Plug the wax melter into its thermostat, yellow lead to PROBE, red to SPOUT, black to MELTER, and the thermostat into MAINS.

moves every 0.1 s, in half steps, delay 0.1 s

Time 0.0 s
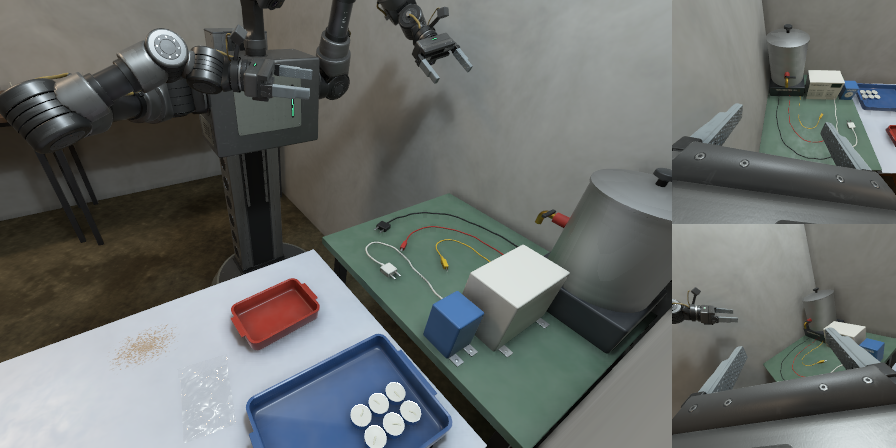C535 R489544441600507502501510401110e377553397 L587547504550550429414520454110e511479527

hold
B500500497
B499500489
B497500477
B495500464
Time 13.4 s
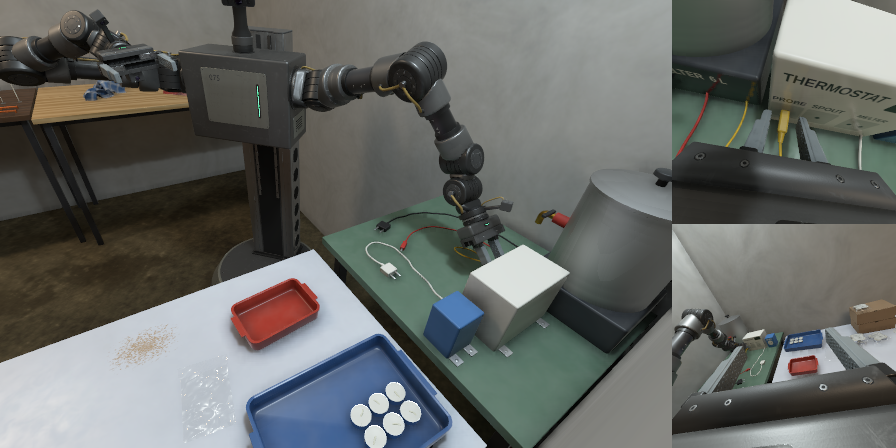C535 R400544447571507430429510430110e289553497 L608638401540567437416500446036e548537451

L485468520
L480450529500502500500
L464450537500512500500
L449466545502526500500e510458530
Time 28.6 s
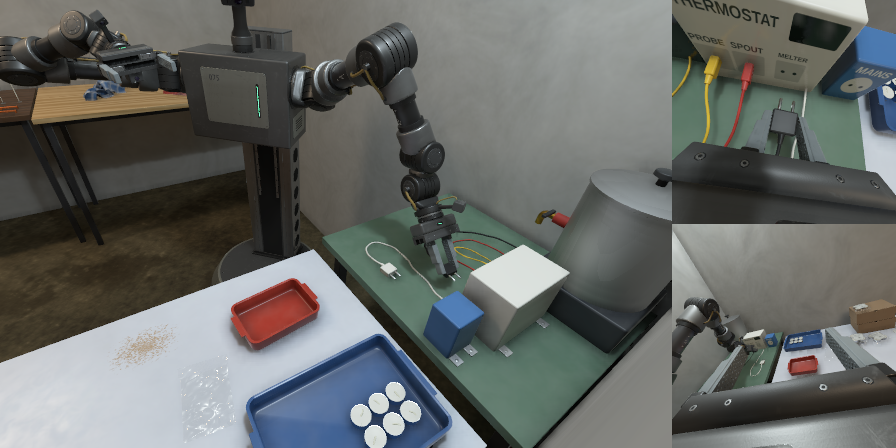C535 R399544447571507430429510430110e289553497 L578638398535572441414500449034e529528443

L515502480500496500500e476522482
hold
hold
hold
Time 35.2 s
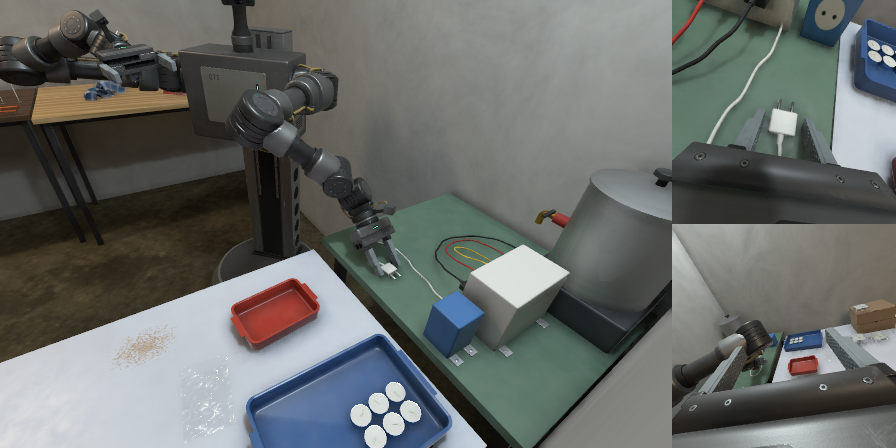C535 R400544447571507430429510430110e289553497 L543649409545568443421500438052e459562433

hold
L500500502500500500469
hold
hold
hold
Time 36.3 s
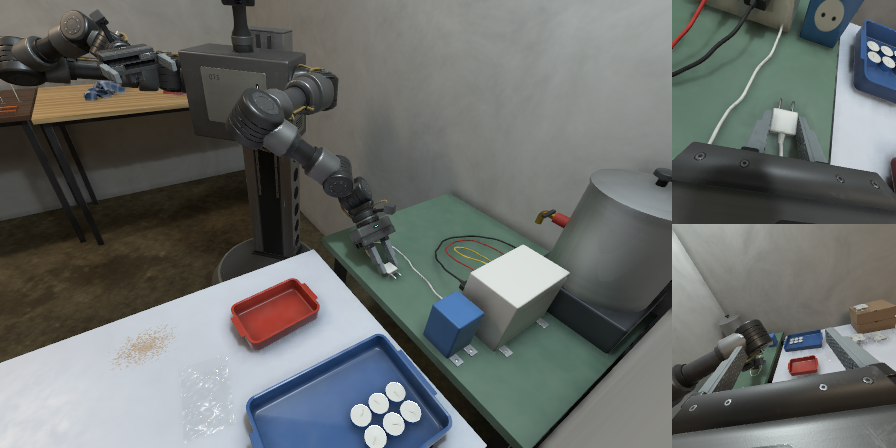C535 R400544447571507430429510430110e289553497 L544648409545568443421500438034e460561433

L514456458500504500500e533440497
L523466435500508500500
L530480413500510500500
L534486406500510500500
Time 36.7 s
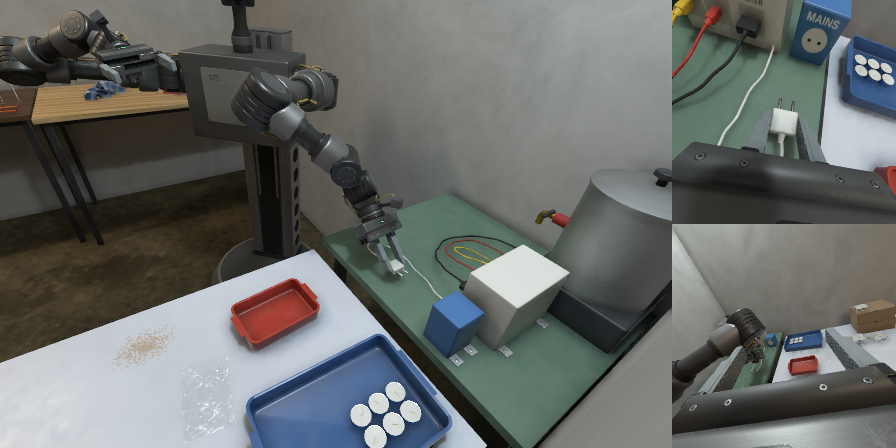C535 R400544447571507430429510430110e289553497 L546640402544568441420500440034e465551433

L533490410500508500500
L531494422500506500500
L527498441
L520500460498502500500
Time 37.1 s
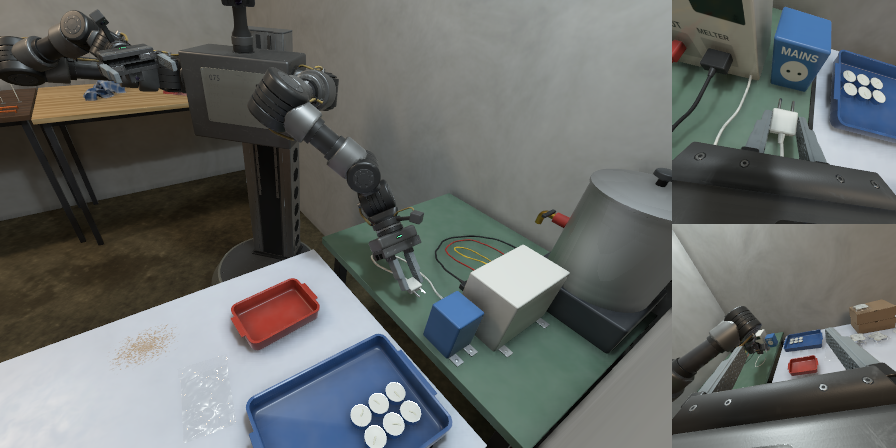C535 R400544447571507430429510430110e289553497 L554638382540569439416500445034e475552430

L511502479
L505500493
hold
hold
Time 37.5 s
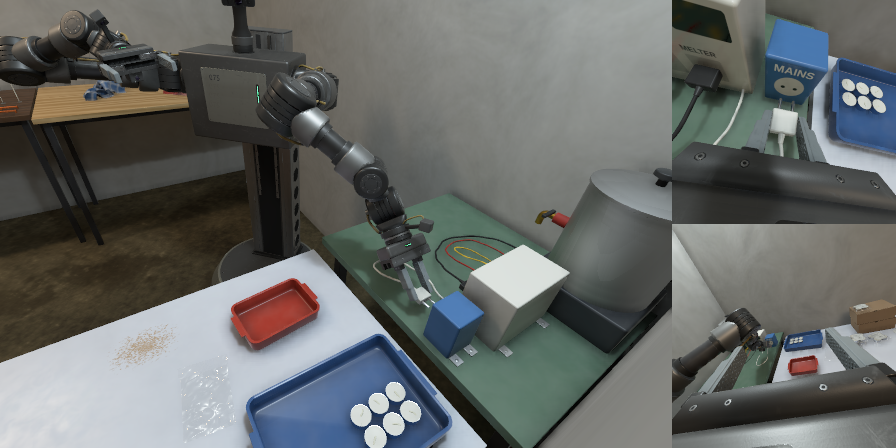C535 R400544447571507430429510430110e289553497 L556638378540568439416500446034e477553429

hold
L505500493e508496499
L510500485e519498497
L515500478
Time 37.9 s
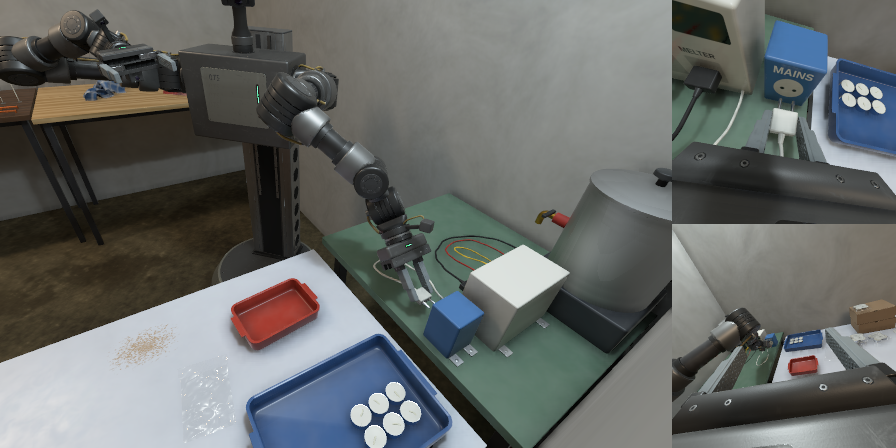C535 R400544447571507430429510430110e289553497 L557638377540568439416500446034e479552429

L516502476
L515500478
L513500482
L511498481
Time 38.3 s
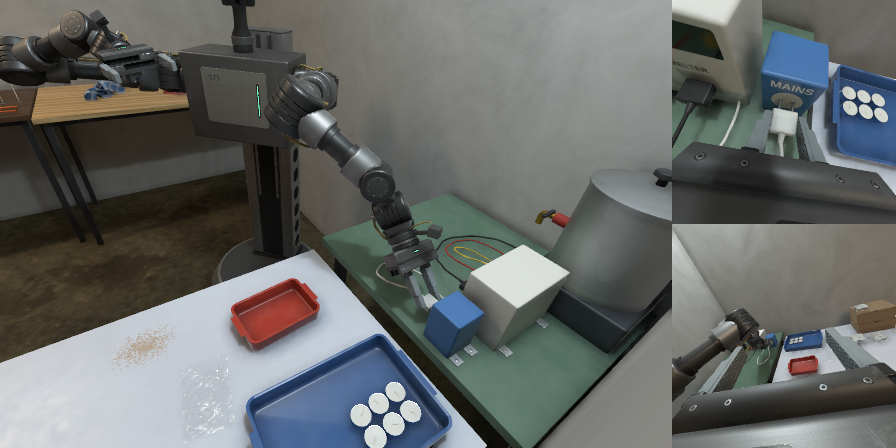C535 R400544447571507430429510430110e289553497 L560638373540568439416500446034e481553429

L513500480
L516500476
L515500478
L516500474
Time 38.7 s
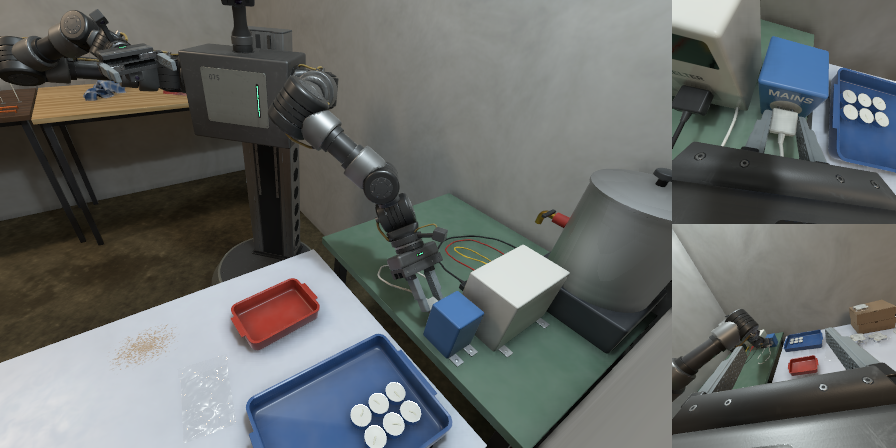C535 R399544448571507430429510430110e289553497 L561638371539569440416500445034e484554428

L516500474
L513500478
hold
hold
L505500491
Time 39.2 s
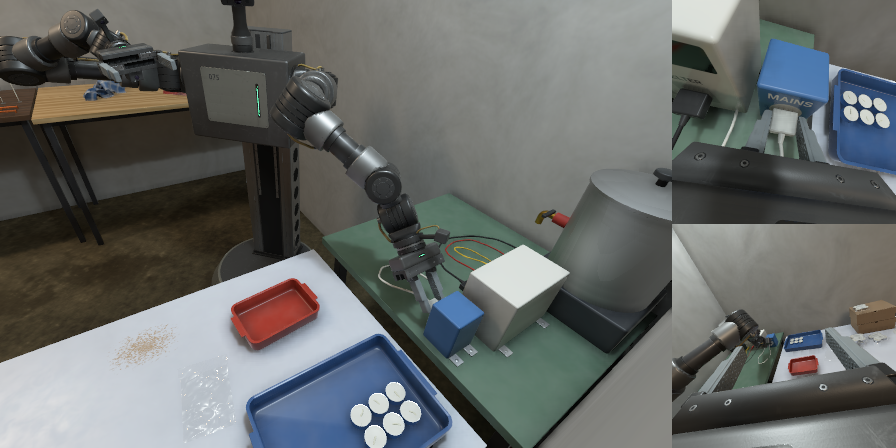C535 R399543448571507430429510430110e289553497 L561638370539570440416500446034e485554428

L500500502
L497500504
hold
hold
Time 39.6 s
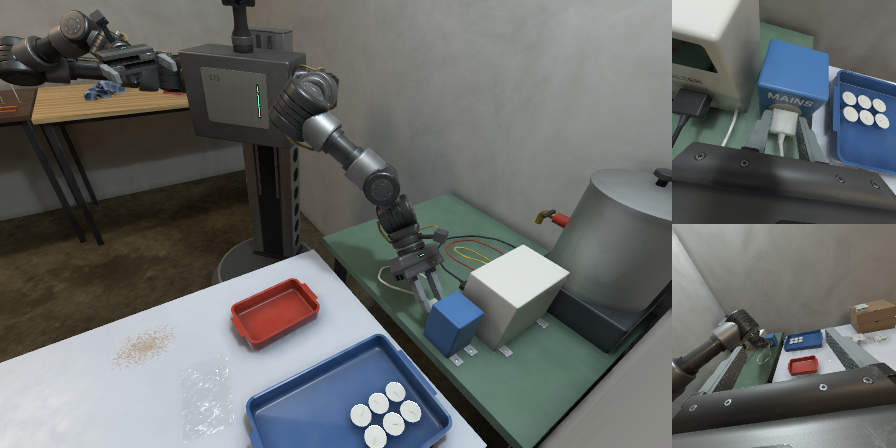C535 R400544447571507430429510430110e289553497 L561638370540568439416500446034e484554428

hold
hold
L497498504500500500521
hold
hold
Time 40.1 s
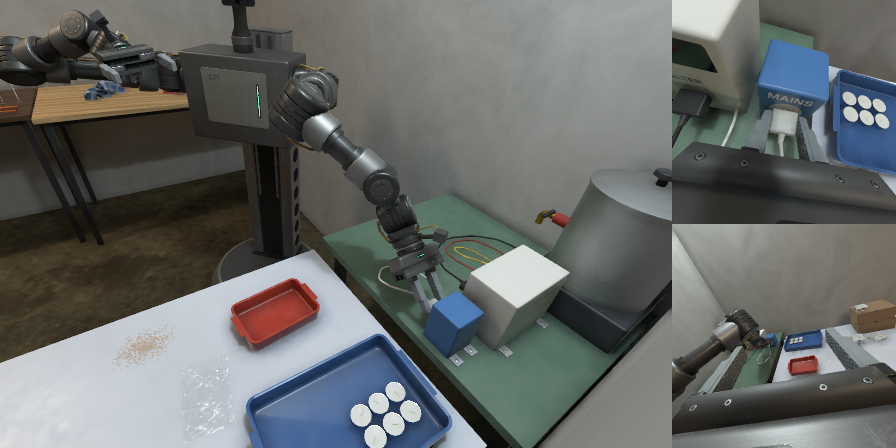C535 R400544447571507430429510430110e289553497 L561639371540568439416500446047e484554428

hold
hold
hold
L498496502
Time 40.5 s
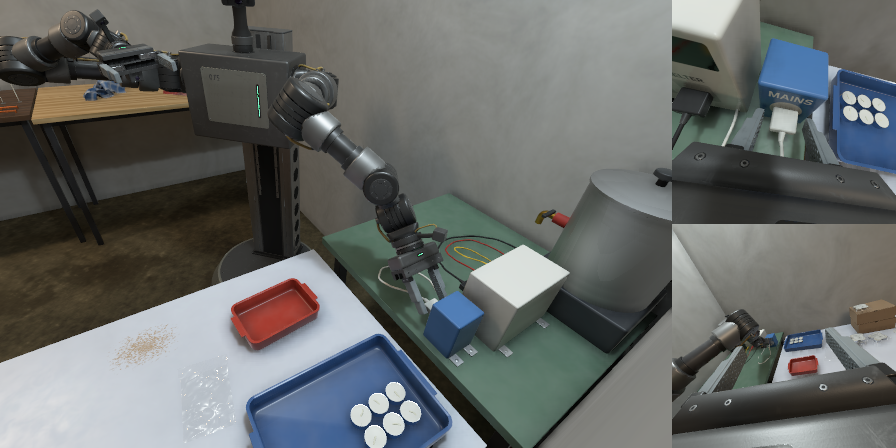C535 R400544447571507430429510430110e289553497 L561638371540568439416500446055e483554428

L495486507
L490472515
L484458524
L479446531
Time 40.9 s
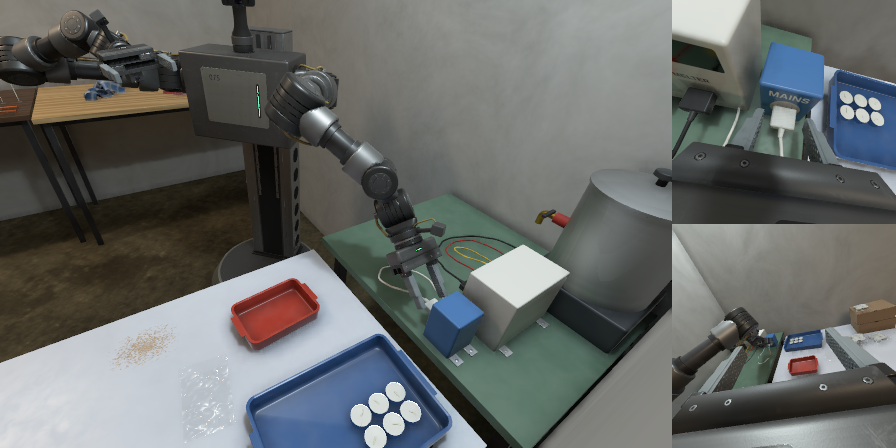C535 R400544447571507430429510430110e289553497 L560635373540568439416500446055e482552429

L476440539e473438518
L473436545
L471434548
L468432552
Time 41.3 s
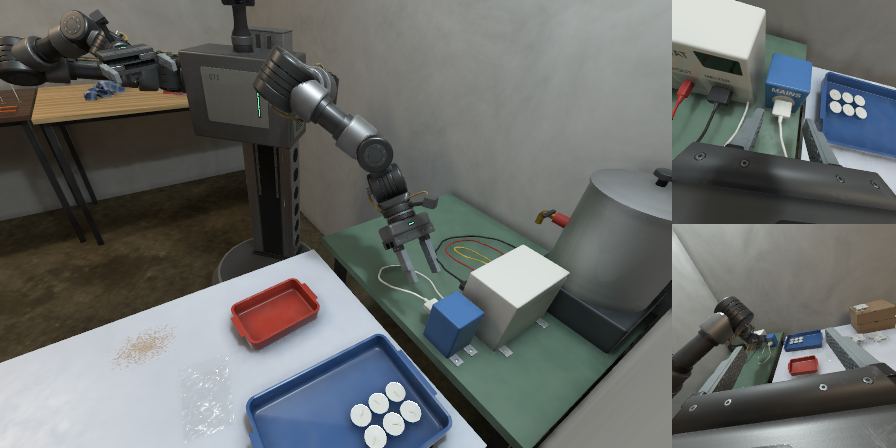C535 R400544447571507430429510430110e289553497 L555623380540568438416500446055e476541432

L466434552
L471442544
L479458533
L489476519
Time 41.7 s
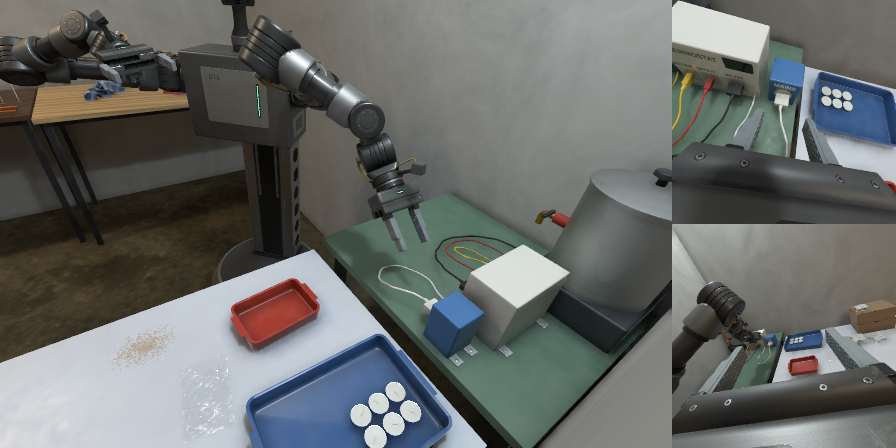C535 R400544447571507430429510430110e289553497 L548609391540568438416500446055e468527439

hold
L500500502
hold
hold
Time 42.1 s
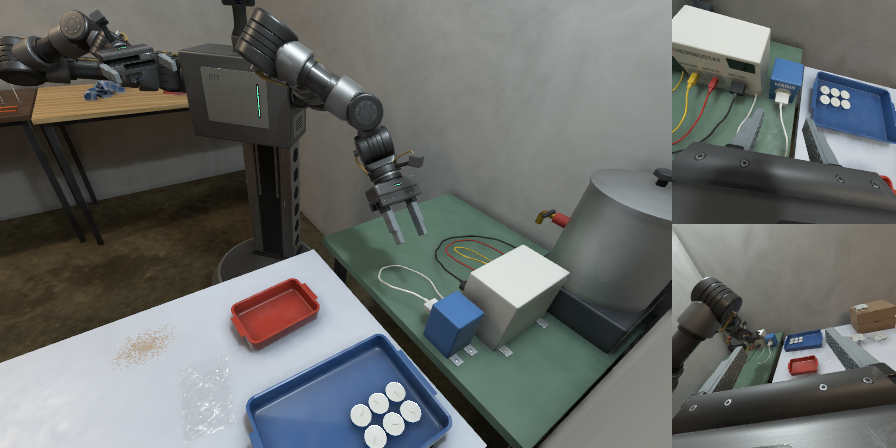C535 R400544447571507430429510430110e289553497 L547608392540568439416500446055e467526440

hold
hold
hold
hold
